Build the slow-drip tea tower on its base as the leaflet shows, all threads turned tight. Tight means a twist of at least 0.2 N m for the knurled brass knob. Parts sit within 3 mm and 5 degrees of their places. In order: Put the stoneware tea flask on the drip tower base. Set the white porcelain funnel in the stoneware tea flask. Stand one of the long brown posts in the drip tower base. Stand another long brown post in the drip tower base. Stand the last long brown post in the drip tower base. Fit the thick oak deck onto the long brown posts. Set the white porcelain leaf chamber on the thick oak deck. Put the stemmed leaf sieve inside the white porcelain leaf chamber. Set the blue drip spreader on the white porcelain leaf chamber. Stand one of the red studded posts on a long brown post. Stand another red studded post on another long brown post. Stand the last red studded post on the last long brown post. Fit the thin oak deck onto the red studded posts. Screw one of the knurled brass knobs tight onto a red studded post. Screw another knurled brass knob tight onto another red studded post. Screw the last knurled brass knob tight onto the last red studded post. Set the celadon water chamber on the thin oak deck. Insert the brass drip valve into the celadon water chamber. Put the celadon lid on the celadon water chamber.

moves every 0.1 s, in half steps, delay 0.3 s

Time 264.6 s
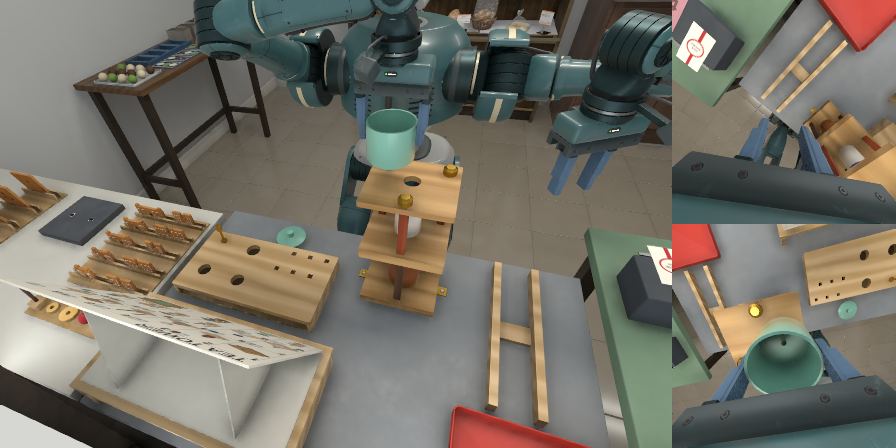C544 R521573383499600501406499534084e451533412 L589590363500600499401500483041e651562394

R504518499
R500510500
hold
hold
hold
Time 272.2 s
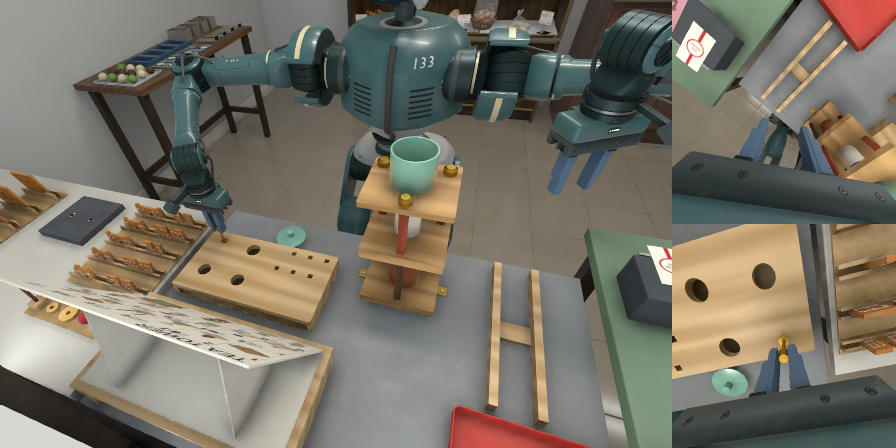C544 R413649414500600500406500535013e401575486 L589590363500600499401500483041e651562394

R503454500
R513448496
R528444492
R554438484
R575434478
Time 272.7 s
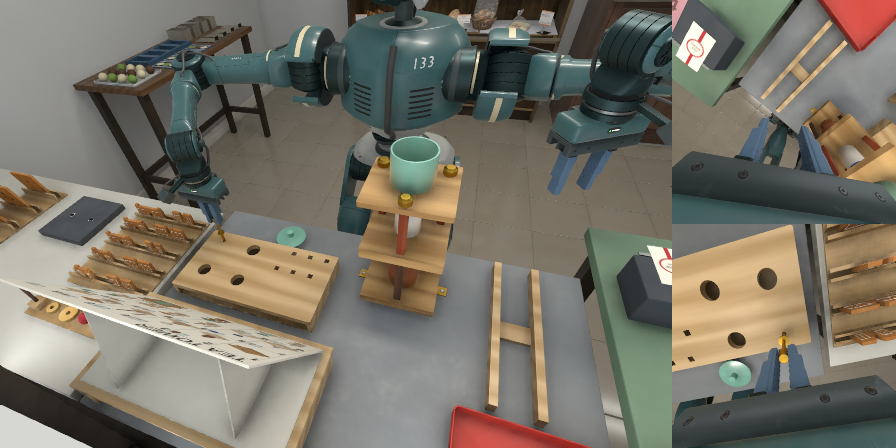C544 R413640414500600500406500535013e402574487 L589590363500600499401500483041e651562394

R588428474e496480443
R593426472e496474432
R593424472e500468422
R593424472
R593424472
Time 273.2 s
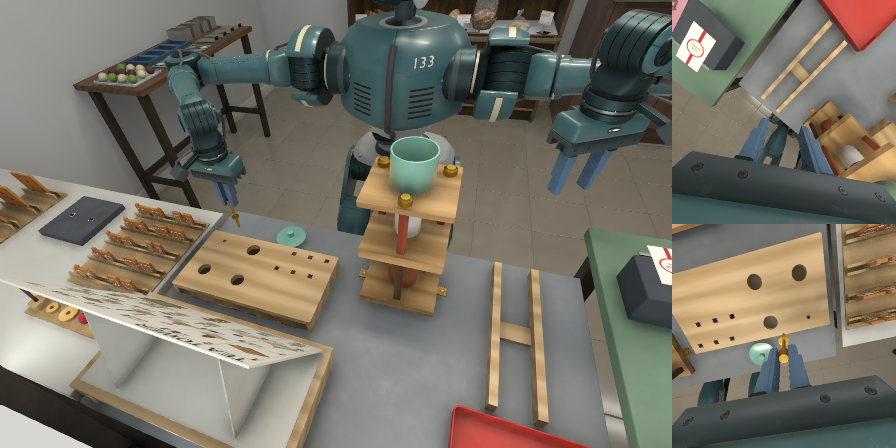C544 R431622409499600500406499535013e401571480 L589590363500600499401500483041e651562394

R594426474
R593424472
R594424471
R594424471e547438413
R594426474e555434422
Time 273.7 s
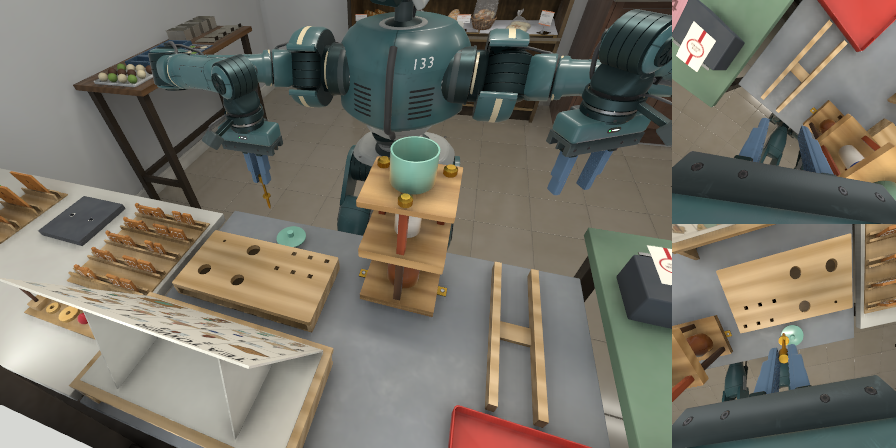C544 R456602402499600500406499535013e403561457 L589590363500600499401500483041e651562394

R594426474
R593424472
R593424472
R594424474e582440449
R594424474e588426468
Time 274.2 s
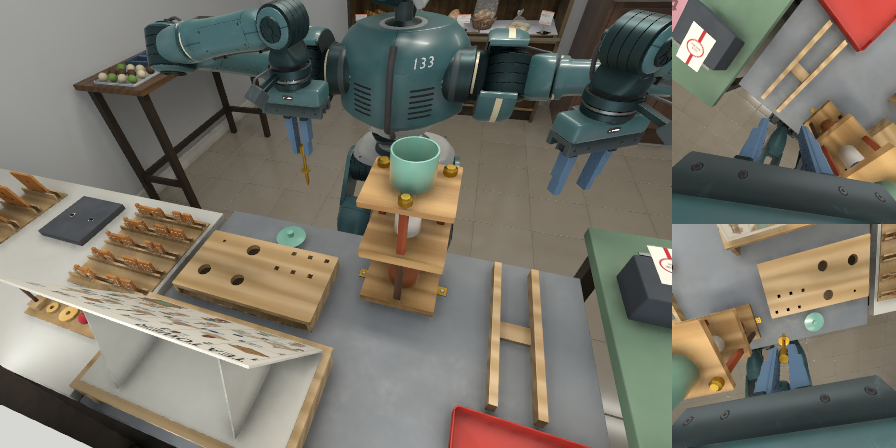C544 R481582395499600501406499535013e417545434 L589590363500600499401500483041e651562394

R593426472e595430475
R594432471
R597442471e602454480
R593468472e596460488
R581500478e578480486
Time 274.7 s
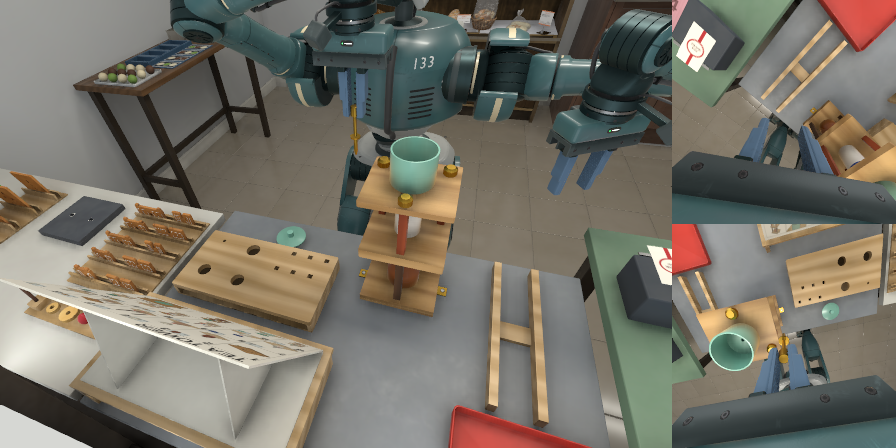C544 R506562388499600501406499535013e440528423 L589590363500600499401500483041e651562394

R558538483
R536564488
R519566493
R509554497
R504534499
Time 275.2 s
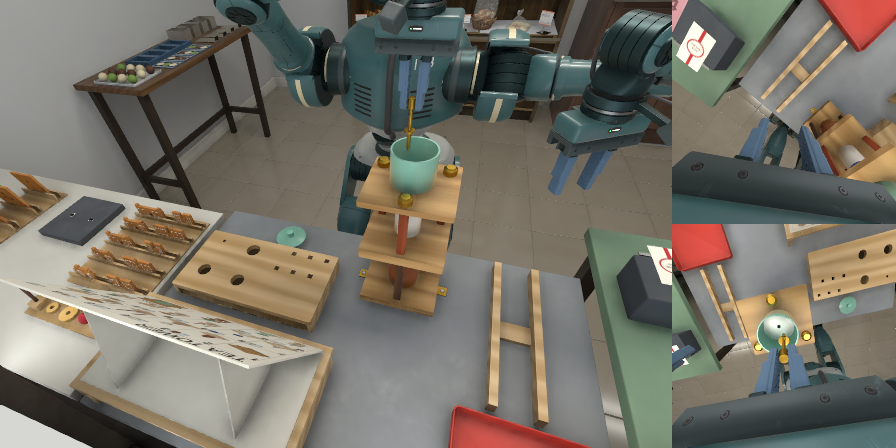C544 R527561383499600501406499535013e462521418 L589590363500600499401500483041e651562394

R501520499
R500510500
R500506500
hold
hold
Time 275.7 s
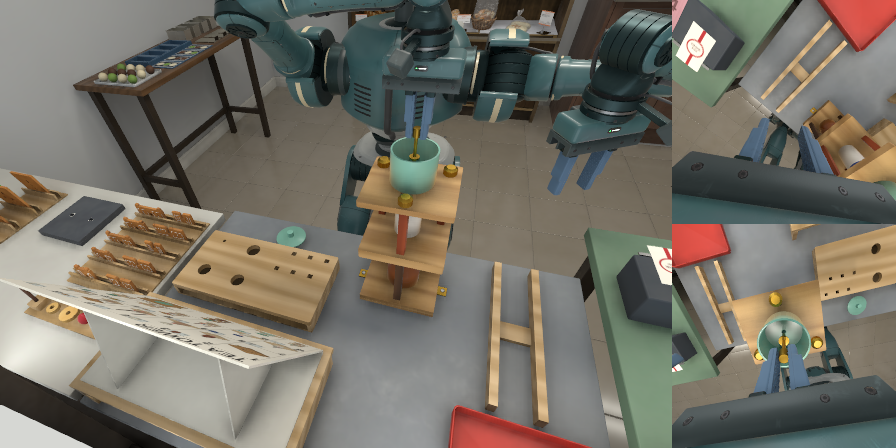C544 R529572382499600501406499535013e462525414 L589590363500600499401500483041e651562394

hold
R500504500
R500510500
R500516500
R500518500
R500520500
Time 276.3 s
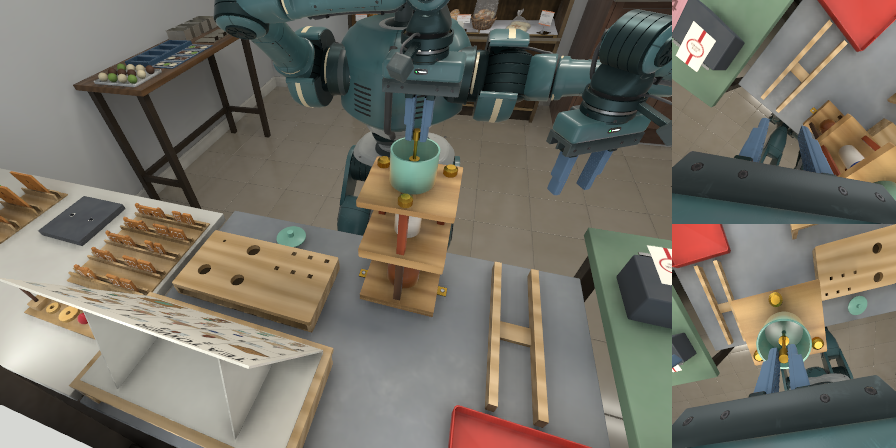C544 R529573382500600501406499535013e462526414 L589590363500600499401500483041e651562394

R500522500
R500528500
R500532500
R500528500
R499518501
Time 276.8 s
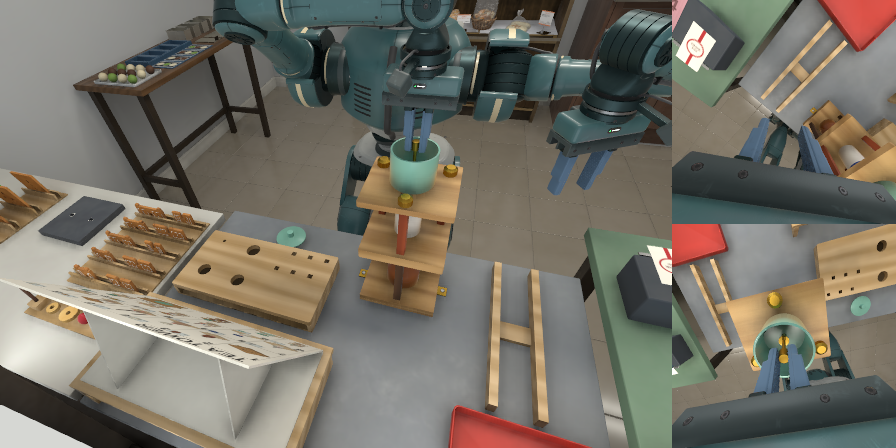C544 R529578382500600501406499535013e461527413 L589590363500600499401500483041e651562394

R500508500
R500504500
hold
hold
R500504500499500501517
hold
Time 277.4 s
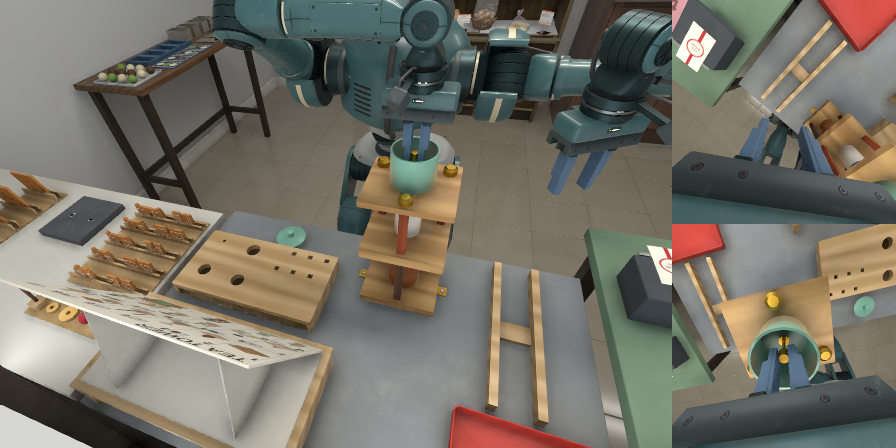C544 R529583382500600500406499535013e460529412 L589590363500600499401500483041e651562394

R500502500500500500500
hold
R500492500
R500478500
R500464500
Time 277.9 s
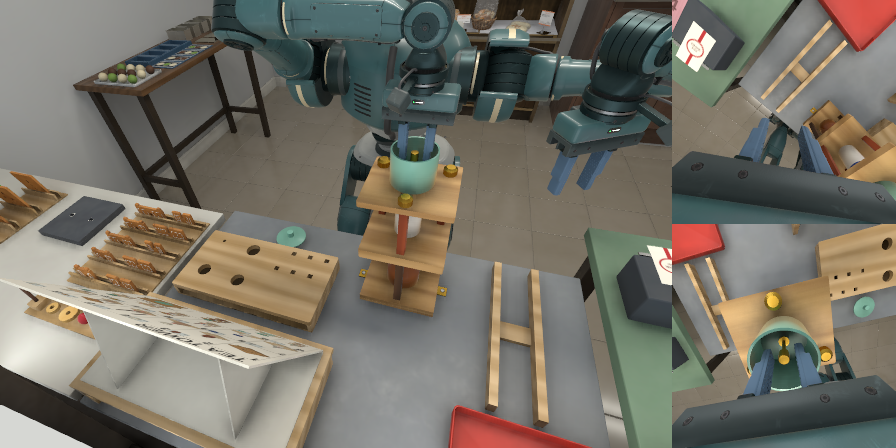C544 R529584382499600500406499535030e460529412 L589590363500600499401500483041e651562394

R499454501
R487462507
R470480518
R447494531500500500506
R427498542
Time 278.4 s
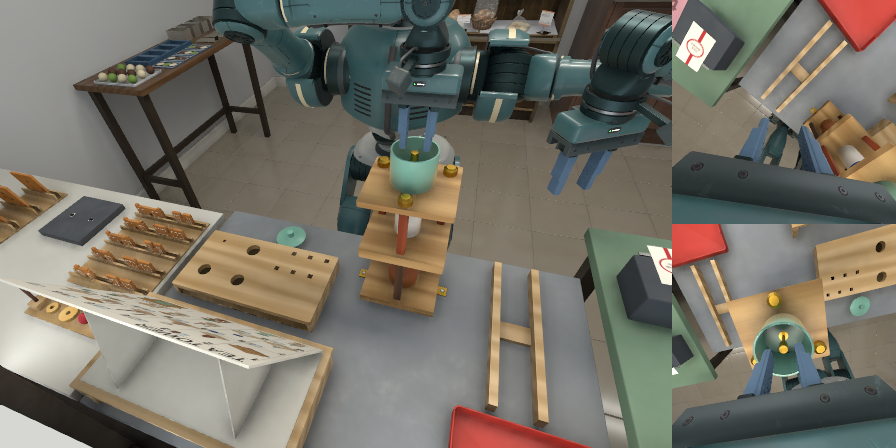C544 R529576382499600500406499535030e461527413 L589590363500600499401500483041e651562394

R423508544
R436520537
R444544531
R444570531
R440590535e437536524
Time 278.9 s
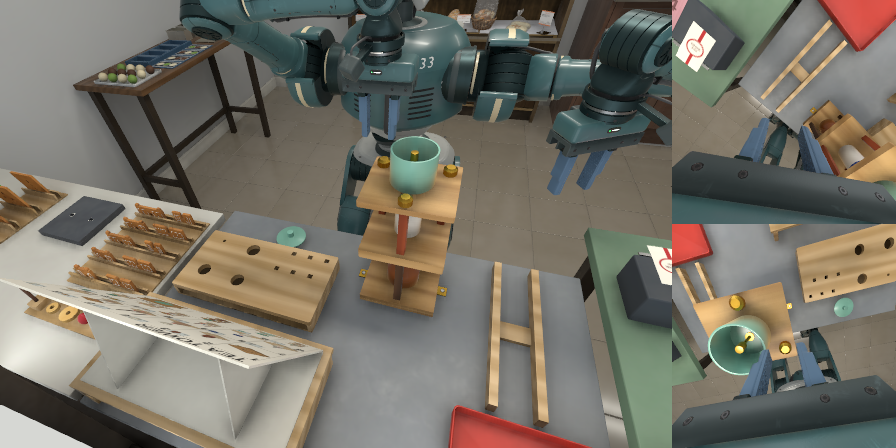C544 R513575391499600500406500535036e446526420 L589590363500600499401500483041e651562394

R436598537e436540528
R434600538
R434600538
R436600537
R436600537
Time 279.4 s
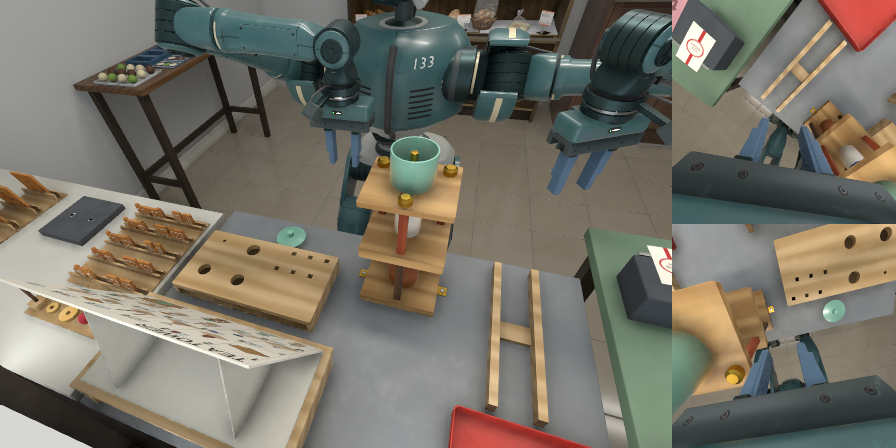C544 R497597400499600500406499535036e429535427 L589590363500600499401500483041e651562394

R434602538
R434602538e452560554
R434600538e458558560
R434598538e465560564
R437598538e467558567
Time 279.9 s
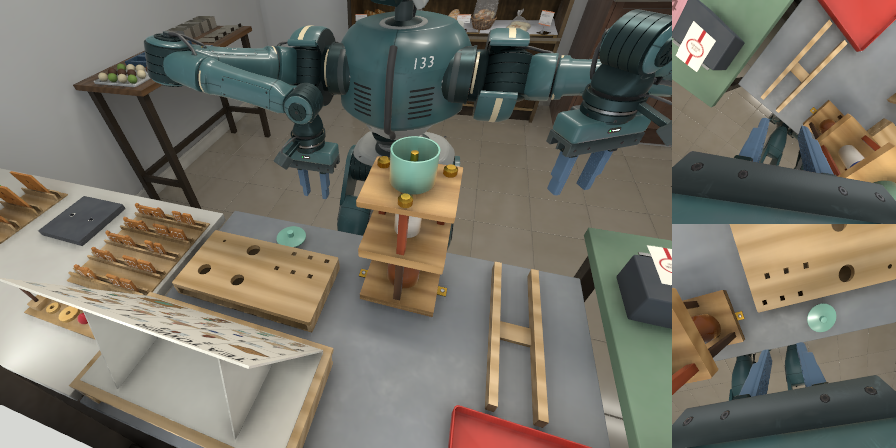C544 R479624410499600500406499535036e413551437 L589590363500600499401500483041e651562394

R440594535500500500500e474558569
R447578529e482554565
R460560522e488542551
R473540515e494524531
R483524508e498514521
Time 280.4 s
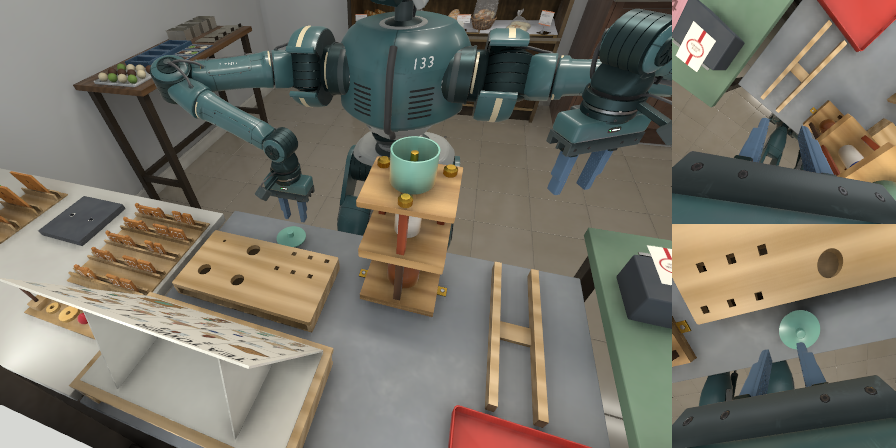C544 R462650419500600500406500535036e403567455 L589590363500600499401500483041e651562394

R491512503e500516514
R496504501e501516510
R499502501
hold
hold
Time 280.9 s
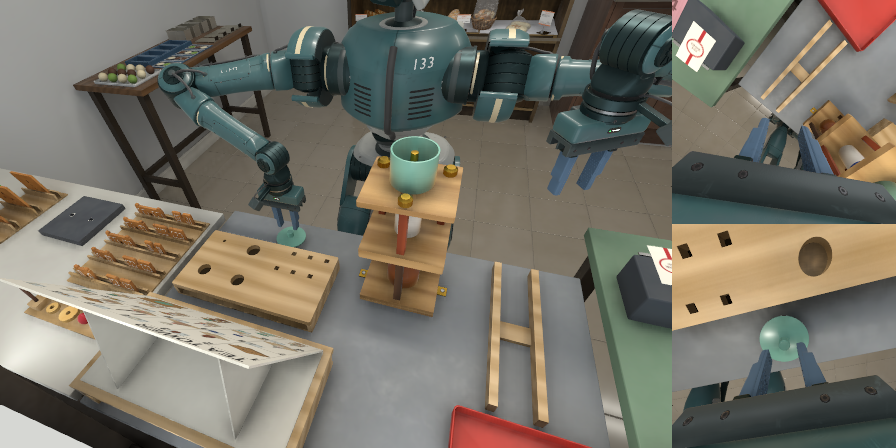C544 R456658422499600500406499535036e401574464 L589590363500600499401500483041e651562394

hold
R500510500
R500522500
R500532500
R501536499
R501530501
R500518500
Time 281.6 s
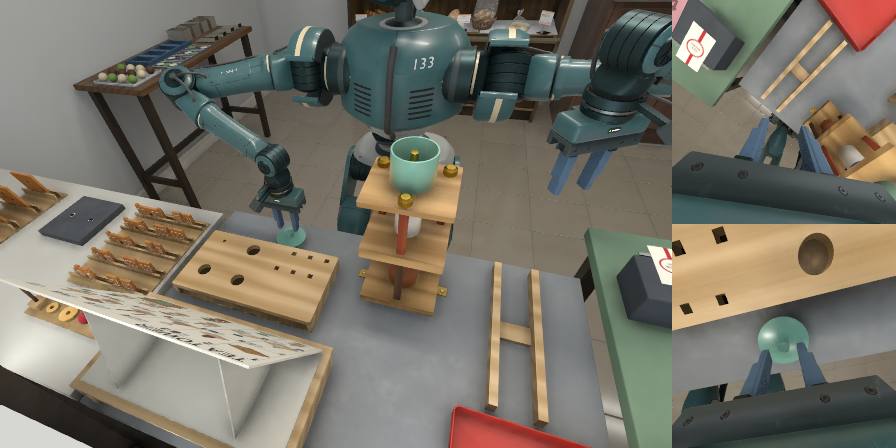C544 R456661422499600500407499535036e401576464 L589590363500600499401500483041e651562394

hold
R500502500
R500500500500500500472
hold
hold
